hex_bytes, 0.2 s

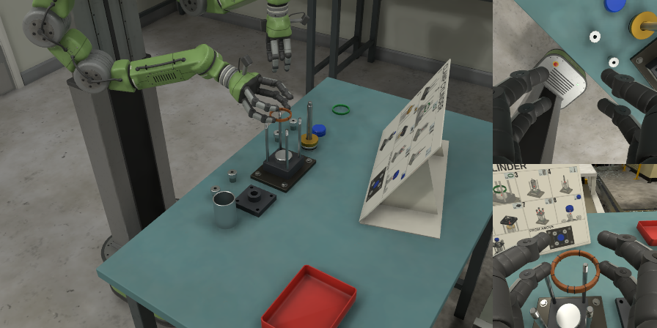R 48 715 1168, 77 26 -58, -60 0 -80, 47, tips 19 -32 146, 18 31 147, -18 34 147, -18 -34 147. L 58 719 1431, 0 100 0, 14 0 -99, 52, tips 18 34 146, 18 -34 147, -18 -34 146, -18 34 146. Base. Camera 935, -3 61 79, 100 5 0

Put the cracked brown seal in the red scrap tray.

84E9D28577B576B8369F88008008008008008008007F380080080D7F380080080080080080094F800800800800800800800800800800800800800800800
